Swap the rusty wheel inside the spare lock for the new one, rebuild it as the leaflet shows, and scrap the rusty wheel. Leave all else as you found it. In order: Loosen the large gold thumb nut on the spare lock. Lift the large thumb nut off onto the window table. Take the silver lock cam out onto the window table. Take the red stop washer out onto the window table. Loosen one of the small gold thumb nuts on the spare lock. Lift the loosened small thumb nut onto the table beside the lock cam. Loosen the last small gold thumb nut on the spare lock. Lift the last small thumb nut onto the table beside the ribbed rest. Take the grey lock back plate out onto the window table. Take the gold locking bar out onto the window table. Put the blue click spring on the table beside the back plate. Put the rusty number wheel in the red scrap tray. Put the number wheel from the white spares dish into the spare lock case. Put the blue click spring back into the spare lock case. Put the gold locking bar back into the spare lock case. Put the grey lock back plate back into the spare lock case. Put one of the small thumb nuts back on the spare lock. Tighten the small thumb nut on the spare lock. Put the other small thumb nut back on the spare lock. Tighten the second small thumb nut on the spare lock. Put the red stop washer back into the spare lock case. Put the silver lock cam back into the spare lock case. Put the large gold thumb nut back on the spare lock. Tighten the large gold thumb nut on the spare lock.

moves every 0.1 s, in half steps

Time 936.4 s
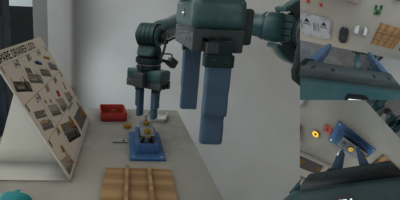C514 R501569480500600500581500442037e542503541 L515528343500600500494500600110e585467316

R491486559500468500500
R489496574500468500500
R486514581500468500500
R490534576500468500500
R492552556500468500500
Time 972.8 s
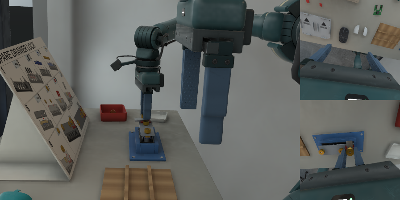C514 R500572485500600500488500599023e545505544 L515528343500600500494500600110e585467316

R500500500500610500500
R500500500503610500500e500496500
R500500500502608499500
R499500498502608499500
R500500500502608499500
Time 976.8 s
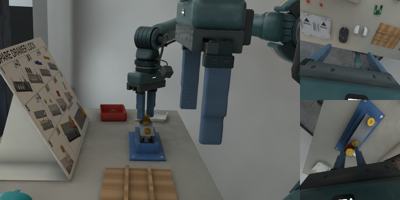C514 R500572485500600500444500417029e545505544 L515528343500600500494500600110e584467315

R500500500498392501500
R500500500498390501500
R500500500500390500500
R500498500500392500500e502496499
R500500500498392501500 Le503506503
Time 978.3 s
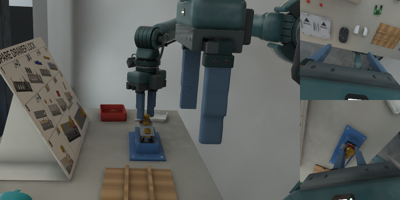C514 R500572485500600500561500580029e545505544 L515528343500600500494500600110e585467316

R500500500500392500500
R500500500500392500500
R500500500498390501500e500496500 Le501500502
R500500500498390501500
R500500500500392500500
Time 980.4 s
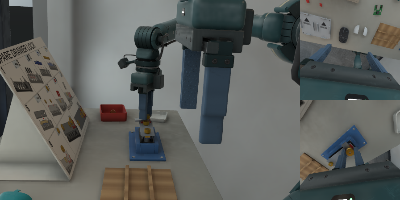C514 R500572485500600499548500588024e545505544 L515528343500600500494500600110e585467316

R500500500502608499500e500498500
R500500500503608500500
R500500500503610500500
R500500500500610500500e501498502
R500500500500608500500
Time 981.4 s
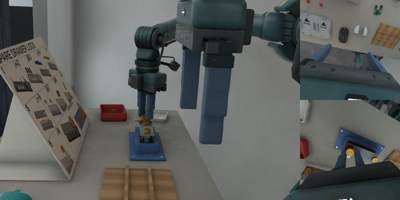C514 R500572485500600500556500417024e545505544 L515528343500600500494500600110e585466316

R500500500500610500500 Le500506500
R500502500500610500500e501498502
R500502500500608500500
R500500500500610500500
R498500501500610500500e501500502
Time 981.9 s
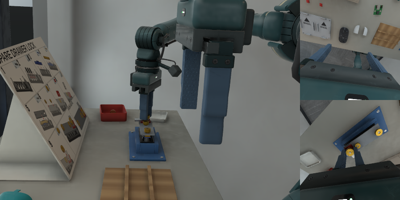C514 R500572485500600500457500410024e545505544 L515528343500600500494500600110e584466316

R498500501499610498500 Le501506502
R498500501499610498500e501498502
R498500501500608500500 Le500504500
R498500501500608500500e500494500
R498500501502610499500
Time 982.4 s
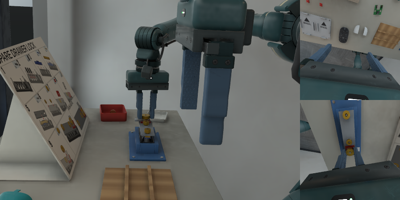C514 R500572485500600499400500490024e545505544 L515528343500600500494500600110e585467315

R498500501502610499500
R500500500502584499500
R500500500500540500500
R500500500500510500500
hold
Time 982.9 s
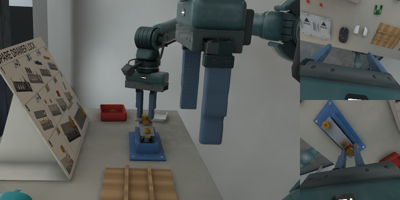C514 R500572485500600500408500538024e545505544 L515528343500600500494500600110e584466315

hold
R500500500500500500510
R500500500500500500506
hold
hold
R500500500500474500500
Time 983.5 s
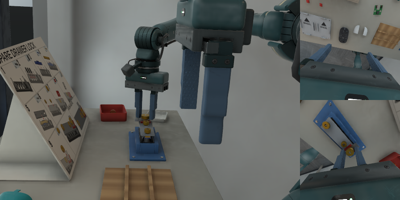C514 R500572485500600499408500538030e545505544 L515528343500600500494500600110e584466315

R500500500500432500500
R500500500500402500500
R501500502500392500500
R501500502498392501500e501498502
R500500500498392501500
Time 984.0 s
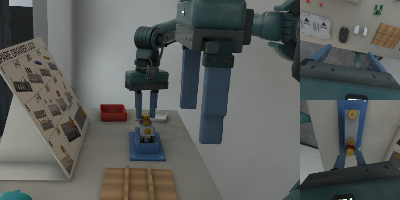C514 R500572485500600500410500456030e545505544 L515528343500600500494500600110e584466315

R500500500500392503500
R500500500500390503500
R500500500500390500500e499496498 Le501500502
R500500500500392500500
R499500498498392501500
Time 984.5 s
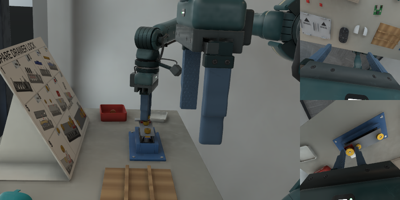C514 R500572485500600500492500400030e545505544 L515528343500600500494500600110e584466316

R500500500500392500500
R500500500500392500500
R500500500498392501500e500494500 Le501500502
R500500500498390501500
R500500500500390500500
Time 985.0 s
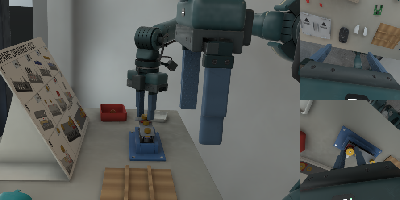C514 R500572485500600500581500442030e545505544 L515528343500600500494500600110e585466316

R500500500500392500500
R500500500498392501500
R500500500498392501500e501498502
R500500500500392500500 Le500504497
R500500500500392500500
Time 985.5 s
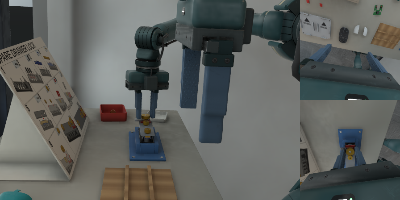C514 R500572485500600500592500539030e545505544 L515528343500600500494500600110e584466316

R500500500500390500500e501498502
R500500500498392501500
R500500500498392501500
R500500500500390500500
R500500500500390500500e499494498 Le501500502
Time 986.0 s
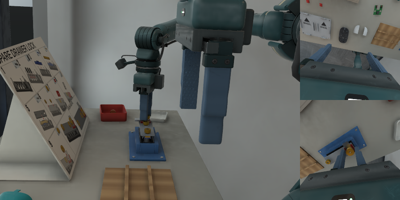C514 R500572485500600500514500599030e545505544 L515528343500600500494500600110e584466315

R500500500500392500500
R500500500500392500500
R500500500498416501500
R500500500498460501500
R500500500500488500500
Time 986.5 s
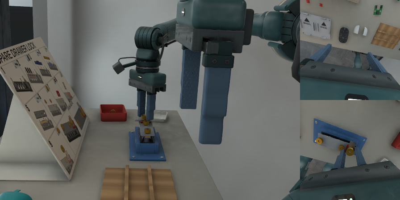C514 R500572485500600500440500580030e545505544 L515528343500600500494500600110e584466316

hold
hold
R500500500500502500470
hold
hold
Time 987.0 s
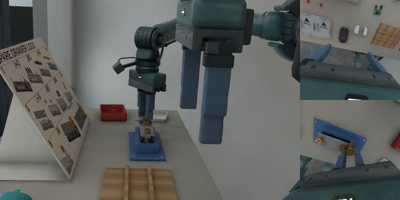C514 R500572485500600500439500579023e545505544 L515528343500600500494500600110e584466316

hold
R500500500500524500500
R500500500500566500500
R500500500502596499500e501498502
R500500500502604499500
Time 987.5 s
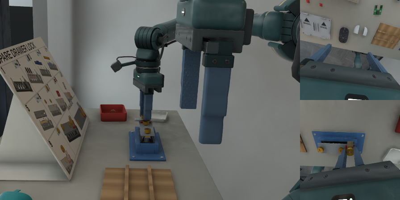C514 R500572485500600500477500597022e545505544 L515528343500600500494500600110e584466316

R500500500502606499500
R500500500502606499500e501498502
R500500500502606499500
R500500500502606499500
R500500500500606500500e501498502
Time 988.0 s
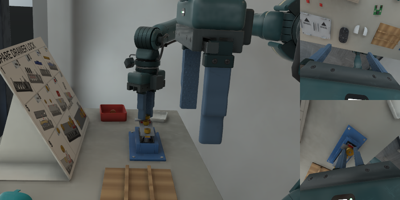C514 R500572485500600500570500572022e545505544 L515528343500600500494500600110e584466316

R500500500500606500500
R499500498500606500500
R499500498500606500500
R499500498500606500500e500496500 Le501500502
R500500500500606500500
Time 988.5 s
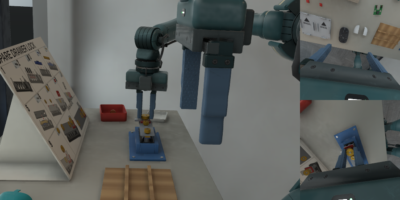C514 R500572485500600501598500480022e545505544 L515528343500600500494500600110e584466316

R499500498500606500500
R499500498500608500500
R497500500498586501500
R498500501498544501500
R498500501500516500500
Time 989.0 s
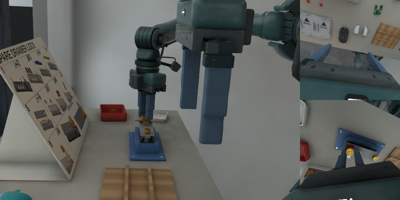C514 R500572485500600500558500418023e545506544 L515528343500600500494500600110e585466316

hold
hold
R498500501500504500517
hold
hold
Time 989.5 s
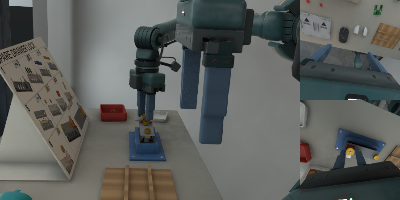C514 R500572485500600500556500417034e545506544 L515528343500600500494500600110e584466316

hold
hold
hold
R502498499
R502490499
R500476500e501484502 Le501500502
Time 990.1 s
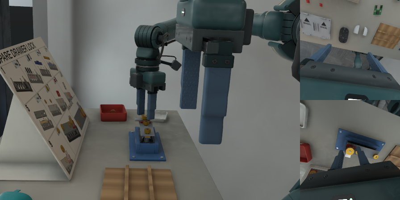C514 R500570485500600500555500417040e545505544 L515528343500600500494500600110e584466316

R501462502e503478503 Le500506497
R507448502
R516436500
R527432501
R538436502
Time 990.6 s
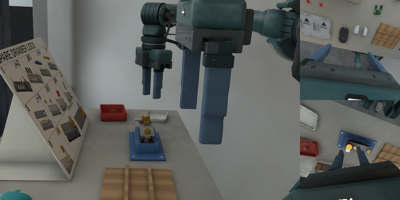C514 R505555485500600500555500417040e547499546 L515528343500600500494500600110e584466315

R541444503
R537454504
R528466503
R517478502
R508490501
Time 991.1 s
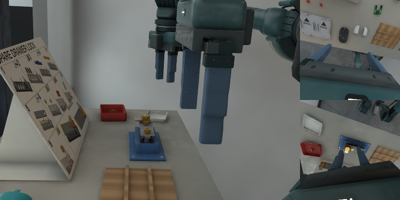C514 R512545486500600500555500417040e551495550 L515528343500600500494500600110e584466315

hold
hold
R500500500
hold
hold
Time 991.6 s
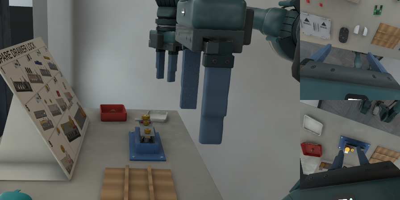C514 R513545486500600500555500417040e552495550 L515528343500600500494500600110e584466315

hold
hold
hold
hold
hold
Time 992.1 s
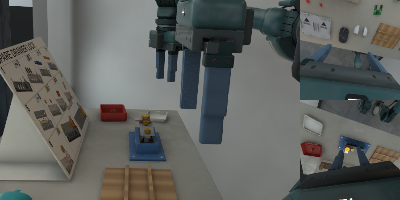C514 R513545486500600500555500417040e552495550 L515528343500600500494500600110e584466315

done
